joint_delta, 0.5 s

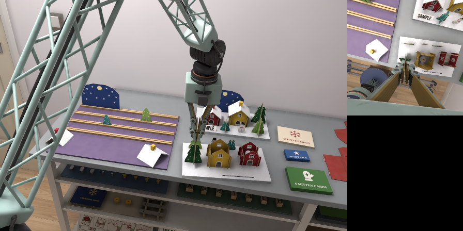R joints 30 31 108 0 41 -38, 643 -360 153, 0 0 -100, 14 -99 0, 1. Torso joints 56. Camera -255 -398 857, 81 12 -57, 18 -98 5

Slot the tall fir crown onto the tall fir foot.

R500513509500476500499
